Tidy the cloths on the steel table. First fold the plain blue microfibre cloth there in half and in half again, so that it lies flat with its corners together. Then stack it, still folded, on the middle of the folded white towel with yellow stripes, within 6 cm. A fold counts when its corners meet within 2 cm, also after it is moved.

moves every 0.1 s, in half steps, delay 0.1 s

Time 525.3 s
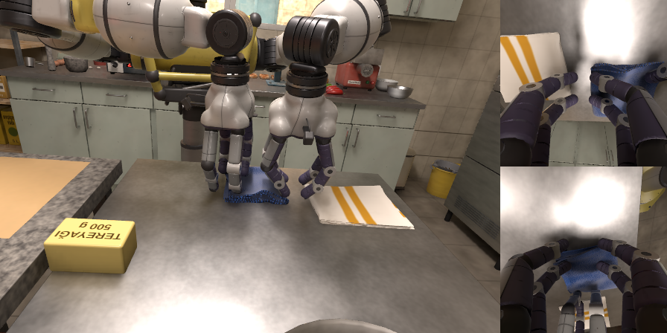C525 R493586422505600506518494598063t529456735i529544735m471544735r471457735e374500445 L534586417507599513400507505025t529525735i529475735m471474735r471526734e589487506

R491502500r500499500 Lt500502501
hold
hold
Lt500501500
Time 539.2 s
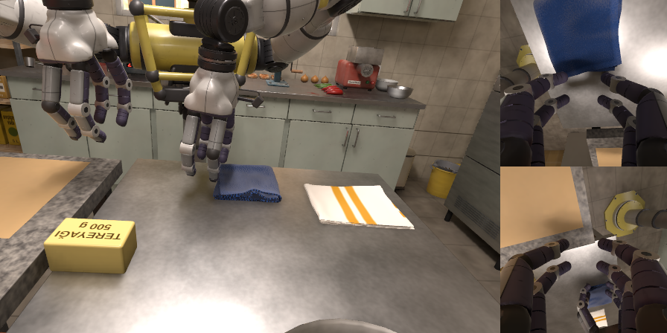C525 R416557418504599513518486597063t529456735i529544735m471544735r471456734e307492457 L478580426494600506487506401075t529551734i529451734m471451734r471550734e563468503

hold
hold
hold
L500512500
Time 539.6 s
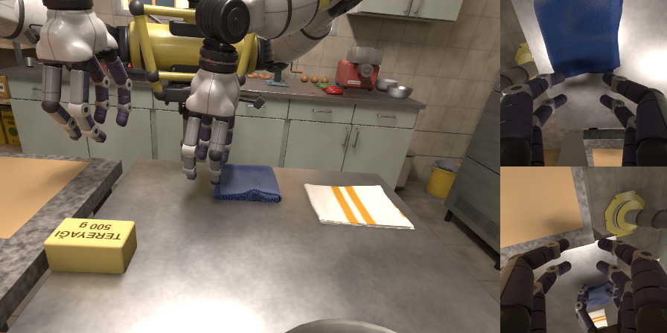C525 R416557418504599513518486597063t529456735i529544735m471544735r471456734e307492457 L479580426494600506489506401081t529554735i529447735m471446735r471554735e563469503

L500524500
L500528500
L499522498
L500516500
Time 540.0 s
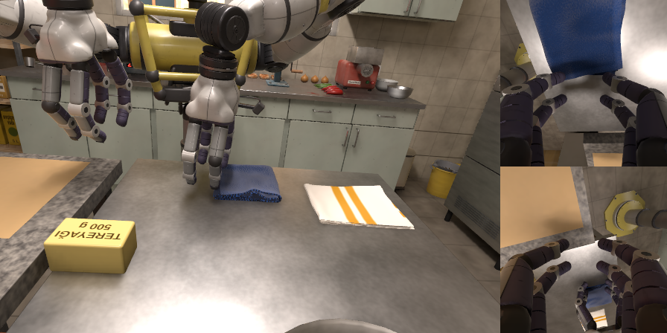C525 R416557418504599513518486597063t529456735i529544735m471544735r471456734e307492457 L479584426494600507489506401081t529554735i529447735m471446735r471554735e563470502

L500512500
L500508500
L500504500i500499500
hold
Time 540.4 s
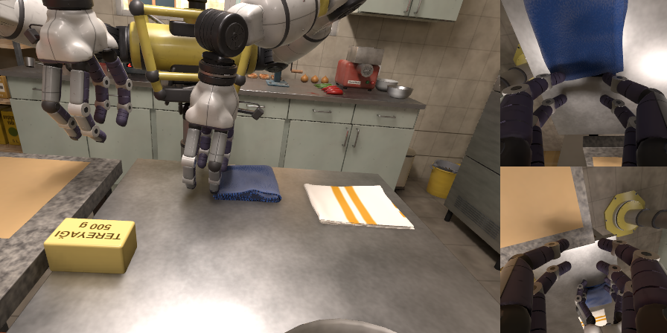C525 R416557418504599513518486597063t529456735i529544735m471544735r471456734e307492457 L479587425494600506489506401082t529554735i529446735m471446735r471554735e563472502

hold
Li500486500
hold
Li500489500
hold
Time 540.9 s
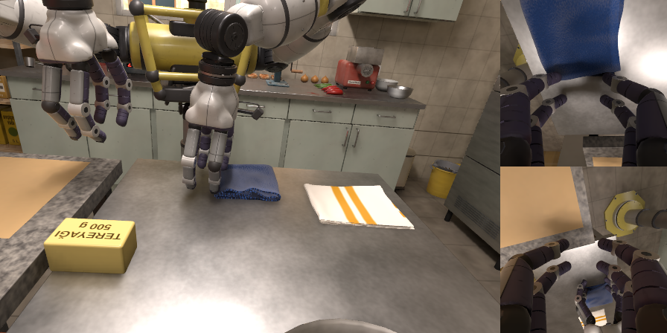C525 R416557418504599513518486597063t529456735i529544735m471544735r471456734e307492457 L479587425494600506489505401092t529554735i529436734m471446735r471554735e563472501

hold
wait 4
L498486501e496488505
L498472501
L502462499498508501500
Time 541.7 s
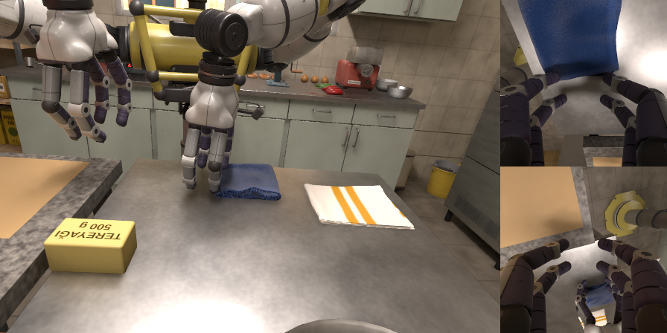C525 R416557418504599513518486597063t529456735i529544735m471544735r471456734e307492457 L479586426494600507489506401093t529554735i529435734m471446735r471554735e563471502

L506462499498518501500
L515466499496526502500
L523470501496532502500
L530478502495534503500
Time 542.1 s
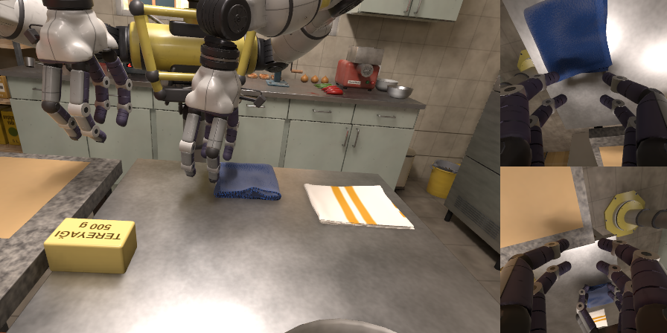C525 R416557418504599513518486597063t529456735i529544735m471544735r471456734e307492457 L480578425494600505476504403095t529554735i529433734m471446735r471554735e565468504

L532482501496536505500
L537486501497534504500
L538490500496534502500
L538492500496534502500e536504513
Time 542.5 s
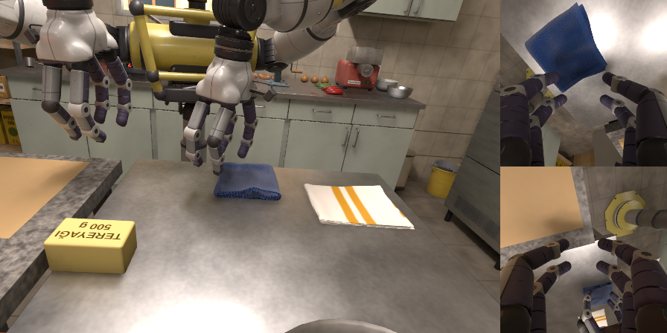C525 R416557418504599513518486597063t529456735i529544735m471544735r471456734e307492457 L487574426492600503451499413095t529554735i529433734m471446735r471554735e574469507

L537494501496534502500
L538494500496534502500
L541498501496534502500
L539498502495534503500
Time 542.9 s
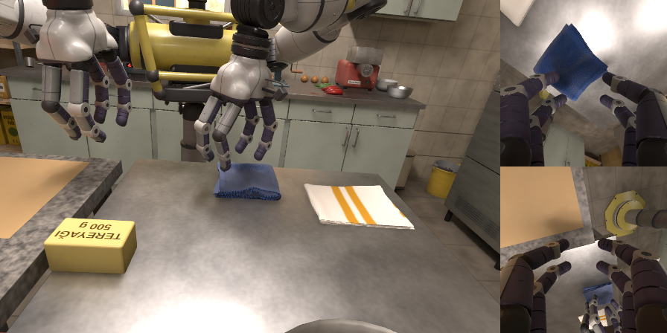C525 R416557418505599513518486597063t529456735i529544735m471544735r471456734e307492457 L496572426491600501430495429095t529554735i529433734m471446735r471554735e583471509

L538498500495534503500
L540500499496534502500
L538502500496534502500
L539504502496534502500e533514515
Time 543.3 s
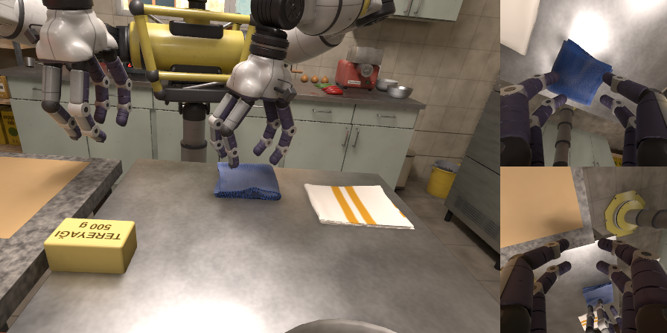C525 R416557418505599513518486597063t529456735i529544735m471544735r471456734e307492457 L503572426489599500415491448095t529554735i529433734m471446735r471554735e592475513

L539504502496534502500
L534504500496534502500
L530504500496532502500
L525502500496530502500
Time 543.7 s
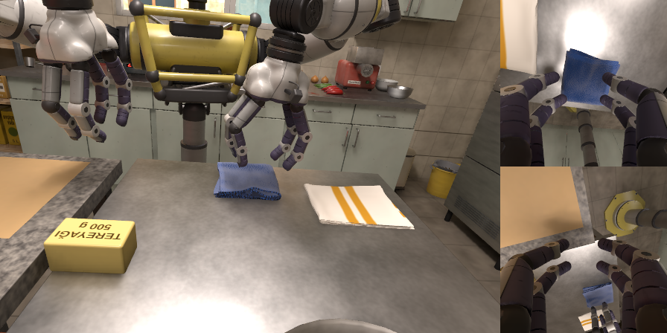C525 R416557418505599513518486597063t529456735i529544735m471544735r471456734e307492457 L512572426488599499404488473095t529554735i529433734m471446735r471554735e600479516

R500500500 L518500500496522502500
L509502500498512501500
hold
hold
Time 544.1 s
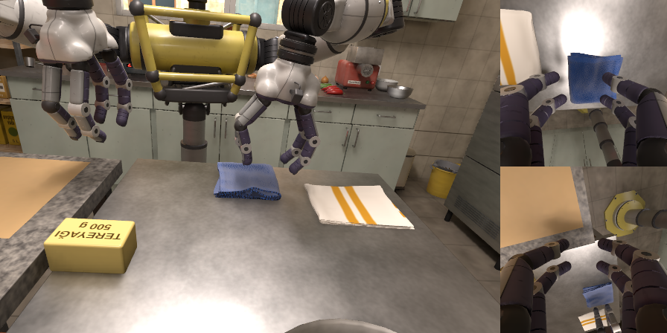C525 R416557418504599513518486597063t529456735i529544735m471544735r471456734e307492457 L516573426486599499401486495095t529554735i529433734m471446735r471554735e604482517

hold
L498512501501500497500t500495500i500506500m500505500r500495500
L498526501500500496500i500512500
L499536503501498493500t500495500i500512500m500505500r500495500
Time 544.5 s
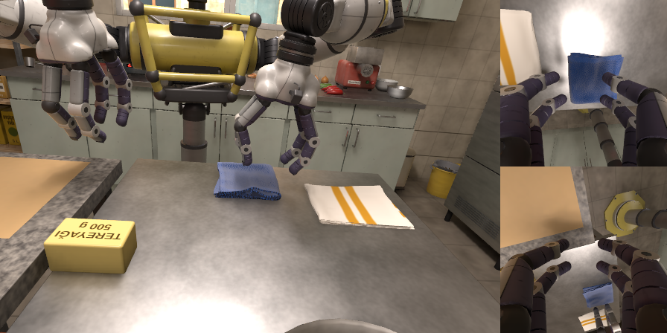C525 R416557418504599513518486597063t529456735i529544735m471544735r471456734e307492457 L516574427486599499401486494093t529553735i529434734m471447735r471553735e604482517

L501536502500498491500t500495500i500512500m500505500r500495500e486496491
L499536503500500491500i500512500m500505500r500495500e486498491
L498534501499500494500t500493499i500509499m500511498r500489498e488502490
L500532500500498496500t500499500i500503500m500501500r500498500
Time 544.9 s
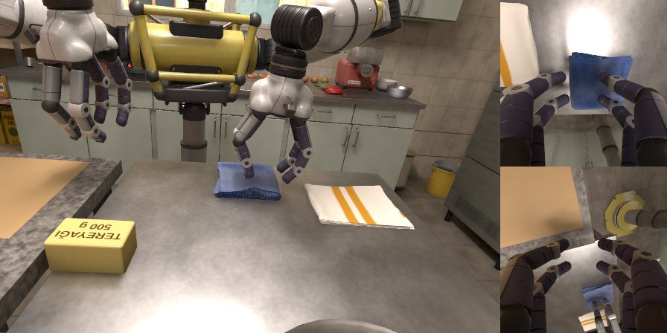C525 R416557418504599513518486597063t529456735i529544735m471544735r471456734e307492457 L516582427492600500401492494070t529546735i529450735m471454735r471546735e601483515

L500528500i500502500
L500520500499500498500r500504501
L500514500m500499500
L500510500t500502500r500503501
